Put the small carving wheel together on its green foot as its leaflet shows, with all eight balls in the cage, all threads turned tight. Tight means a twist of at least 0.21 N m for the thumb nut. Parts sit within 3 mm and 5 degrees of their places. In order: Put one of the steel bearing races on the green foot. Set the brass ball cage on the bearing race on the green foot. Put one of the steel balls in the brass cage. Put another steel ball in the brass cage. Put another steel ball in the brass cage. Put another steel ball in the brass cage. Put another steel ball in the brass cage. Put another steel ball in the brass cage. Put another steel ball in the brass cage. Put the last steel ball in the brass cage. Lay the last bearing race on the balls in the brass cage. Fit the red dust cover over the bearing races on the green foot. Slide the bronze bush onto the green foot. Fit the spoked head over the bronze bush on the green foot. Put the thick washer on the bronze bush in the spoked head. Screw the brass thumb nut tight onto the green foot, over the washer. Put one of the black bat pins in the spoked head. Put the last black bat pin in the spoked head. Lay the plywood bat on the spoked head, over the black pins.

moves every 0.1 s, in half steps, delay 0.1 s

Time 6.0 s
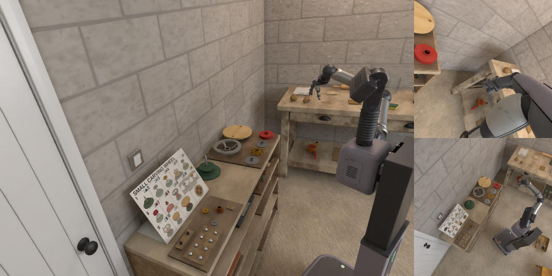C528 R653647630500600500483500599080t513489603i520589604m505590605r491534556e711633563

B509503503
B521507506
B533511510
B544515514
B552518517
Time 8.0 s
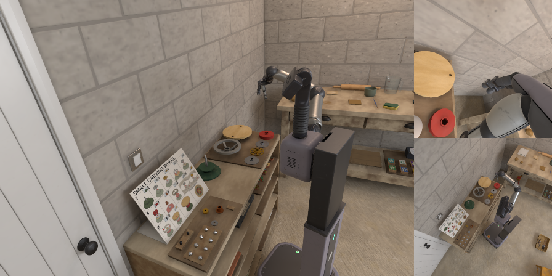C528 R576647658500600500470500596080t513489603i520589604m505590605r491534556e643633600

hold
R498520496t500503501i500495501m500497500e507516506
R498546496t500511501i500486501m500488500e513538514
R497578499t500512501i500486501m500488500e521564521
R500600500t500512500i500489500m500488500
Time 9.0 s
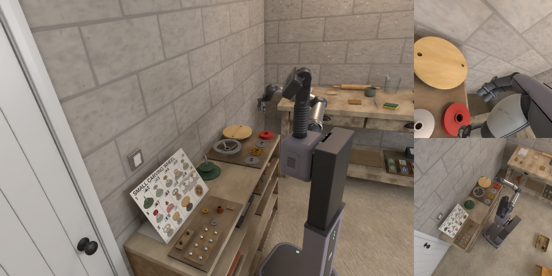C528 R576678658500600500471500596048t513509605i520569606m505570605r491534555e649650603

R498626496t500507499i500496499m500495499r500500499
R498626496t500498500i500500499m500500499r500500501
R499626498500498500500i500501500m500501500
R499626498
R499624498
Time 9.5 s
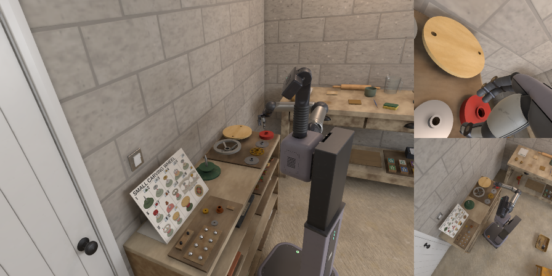C528 R576706658500600500470500595044t513511605i520568605m505568605r492534556e652658604

R498620496
R499614498
R501594497
R501570497
R499538498
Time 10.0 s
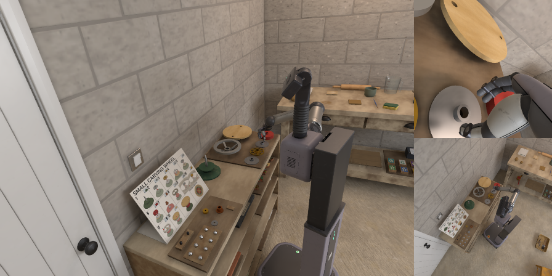C528 R576731658500600500470500595045t513510605i520569605m505569605r492534556e648659606

hold
hold
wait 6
R500506500t500505500i500495500m500495500
R500512500
R499516498t500505500i500495500m500495500
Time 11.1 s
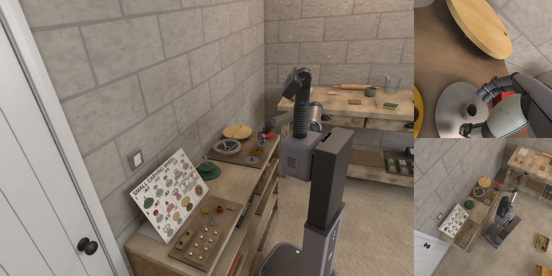C528 R576735658500600500470500595041t513512605i520566605m505566605r492534556e645659607

R497514499t500505500i500495500m500495500
Rt500504500i500495500m500495500
Rt500504500i500495500m500495500
Rt500505500i500495500m500495500
Rt500505500i500495500m500495500
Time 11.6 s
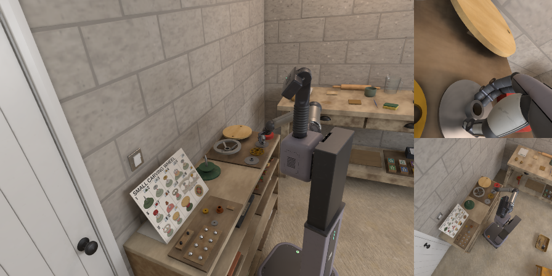C528 R576738658500600500470500595028t513518605i520559605m505559605r492534556e644659608

Rt500505500i500495500m500495500
Rt500501500i500495500m500495500
Rt500505498i500497499m500498499r500500499
Rt501516495i499493497m500494497r500500498
Rt502527490i498489496m500490495r500500497
Rt503529489i498487496m499488495
R499498498i498486495r500500498
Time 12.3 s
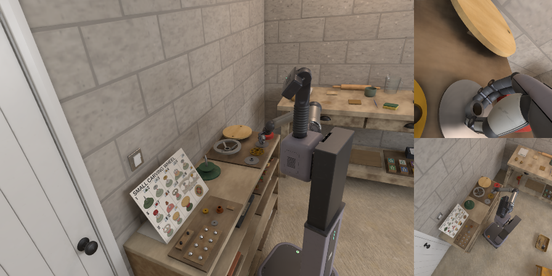C528 R576738658500600500470500595017t512524604i520554605m505554605r492534554e644659608

R499496498t504523492i498488496m499489496r500500498
R499480498t503518494i498490497m500491497r500500498
R493462494r500500498
R474442481500498500500t503520493i498489496m500491496r500500498
R451430465t503523491i498487495m500490495r500500498
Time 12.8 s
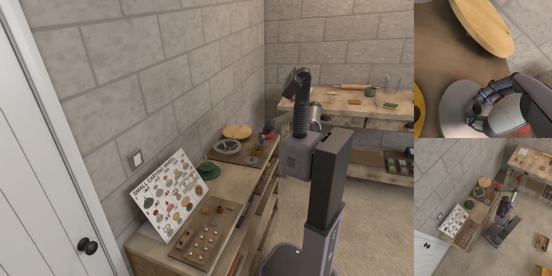C528 R576734658500600500470500595017t513524604i520554605m504553605r492534551e646658607

R423436447500496500500t503526490i498486495m500489494r500501498
R403448436500496500500t503527489i498485495m500488494r500501498
R393458428500496500500m500489495e417454520
R389462425500496500500r500501499e411456516
R391462424500496500500e406460512
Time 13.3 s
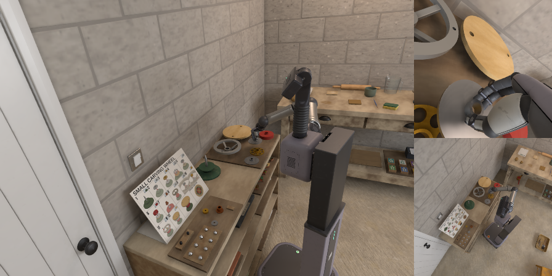C528 R560724648500600500467500595016t513524604i519554605m504553605r492535548e636651610

R391462424500496500500
R389462425500496500500
R389462425500496500500
R389460425500496500500
R391462424501494502500e399478480
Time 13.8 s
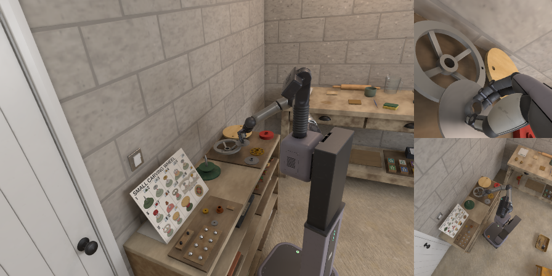C528 R533715629501600500464500593016t513524604i519555605m505553605r492536547e609640609

R391462424t501526489r500501499e401484475
R391462424501496502500e403488470
R392460426500496500500e401490461
R391460424500496500500e403494456
R391462424500496500500e404498449
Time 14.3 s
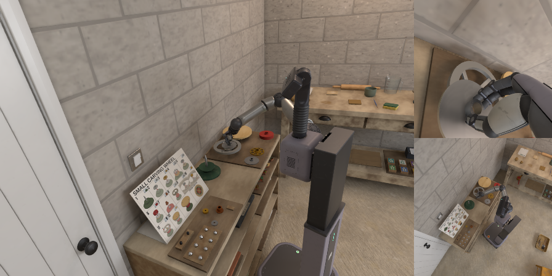C528 R511708615500600500462500592016t513525604i519555605m505553605r492537546e591637604

R393462424501496502500e406502444
R393462424501494502500e407508437
R394462425e409516431
R397476428501494502500
R407494435
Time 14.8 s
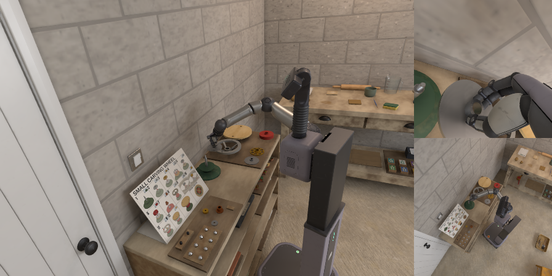C528 R485700597500600500459500591016t512525604i519555605m505553605r492537546e566640587

R435520455501496502500
R466536474
R491530491
hold
hold
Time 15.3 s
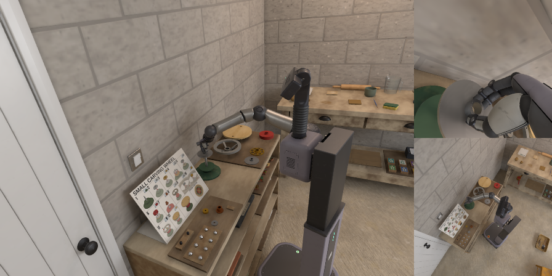C528 R474705589500600500457500590016t512525604i519555605m505553605r492537546e558645580

R502496499
hold
R500498500
R503502501501500502500
R503508503501500506500
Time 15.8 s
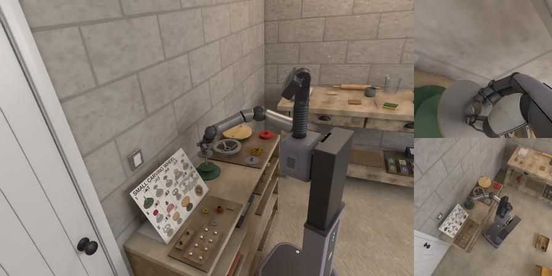C528 R474705589500600500457500590016t512525604i519555605m505553605r492537546e558645580

R503518503
R503528503
R502530499e496520506
R501530497
R501542497
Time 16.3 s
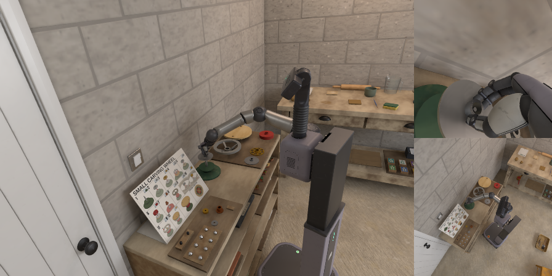C528 R474712590497600501457498590016t512525604i519555605m505553605r492537546e558648581

R504562498
R504576498
R501576497
R501554497
R501530497t503525490i498484494m500488494
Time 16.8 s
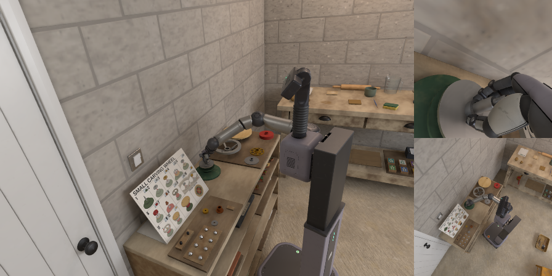C528 R474726590497600500457498590016t512525604i519555605m505553605r492537546e556654581

hold
R502500499
hold
hold
R504502498t501513496i499492497m500494497
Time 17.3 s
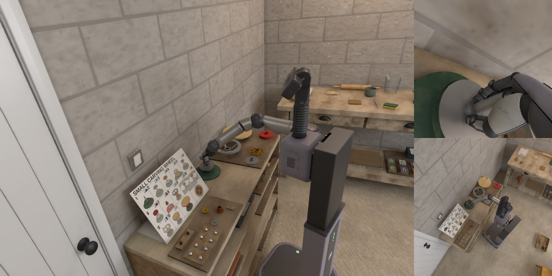C528 R474728590497600501457498590016t512525604i520554605m505553605r492537546e556656580

Rt499500500i500499500m500499500
R502500499t500499500i500502500m500501500
R504494498t500498500i500503500m500503500
R506480499t500497500i500504500m500504500e509492511
R515464504t500493500i500507500m500508500r500499502
R541458519t500485500i500514500m500515500r500498505
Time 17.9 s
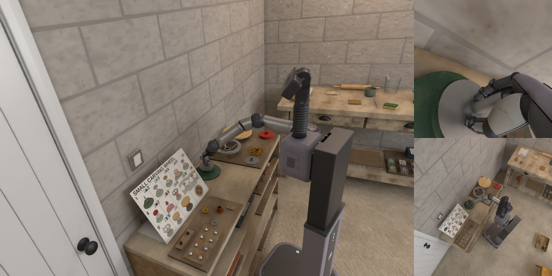C528 R475728590497600501457498590023t512521604i520558605m505556605r492537546e556656581

R574464532t501486500i500513500m500514500r500498506
R600476547m500510500r500498505
R614488552499500498500r500499504e587454570
R619496554e594464567
R619498554r500500502e598470561
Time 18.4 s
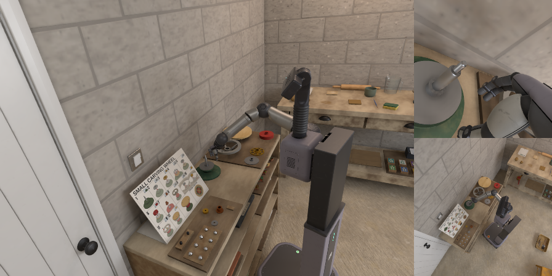C528 R493721599497600501457498590054t513506604i520573606m505573605r492533554e573644596

R619500554e601474553
R619500554499502498500e604480545
R619500554e608486539
R619498554500502496500e614490534
R619498554
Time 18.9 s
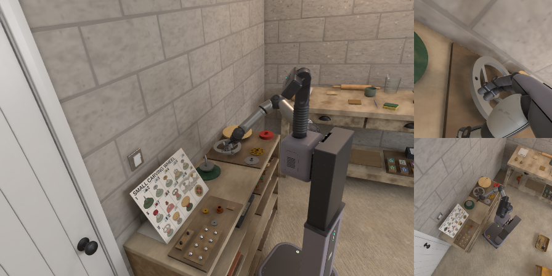C528 R516721611497600501457498590055t513505604i520573606m505573605r492534555e592639605

R617498554
R616500553499500498500
R616500553
R616502553e637534497
R613510550
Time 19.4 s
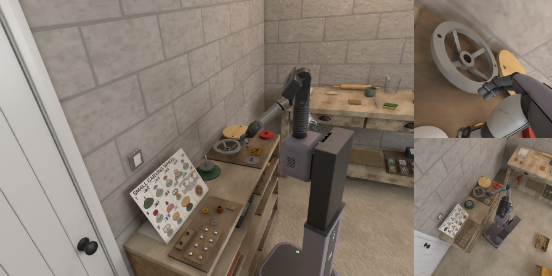C528 R542721624499600500457499590055t513505604i520573606m505573605r492534555e619640609

R596536542
R574562532
R541572519500502496500
R519564509
R504540500499500498500
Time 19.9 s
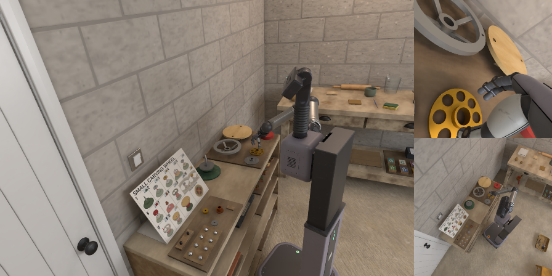C528 R562731633500600500457500591055t513505604i520573606m505573605r492534555e638651609

hold
hold
hold
hold
R497506499t500505500i500497500m500496500
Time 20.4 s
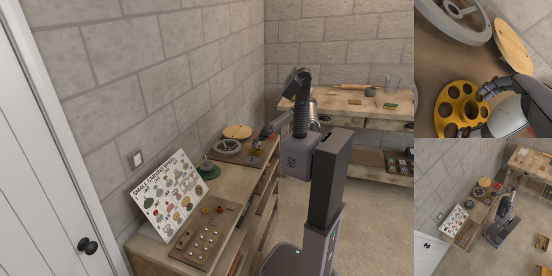C528 R563735634500600500457500590055t513505604i520573606m505573605r492534555e638652609

R497510499i500496500m500495500
R497514499t500505500i500496500m500495500
R497512499502502499500t500505500i500496500m500495500
R497508499i500496500m500495500
Rt500504500i500495500m500495500
